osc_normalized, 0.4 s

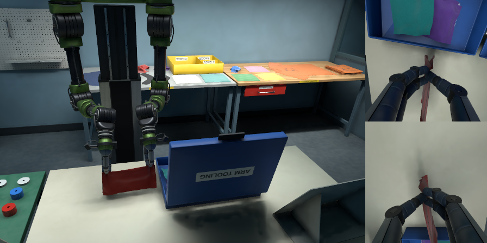R 528 -83 140, 7 -5 -100, -100 0 -7, 0, tips 0 -7 145, 12 2 146, -12 2 146. L 513 108 141, 4 0 -100, 100 8 4, 0, tips 0 7 145, 12 -4 146, -12 -1 146. Base. Camera 1541 4 864, -87 21 -44, 22 98 3

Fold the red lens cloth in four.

[0.134, 0.127, 0.020, -0.095, -0.119, 0.200, 1.00, 0.000, 0.000, 0.000, 0.000, 0.000, 0.000, 0.000, 0.000, 0.000, -0.153, 0.047, 0.016, 0.021, -0.071, 0.400, 1.00, 0.000, 0.000, 0.000, 0.000, 0.000, 0.000, 0.000, 0.000, 0.000, 0.000, 0.000, 0.000]
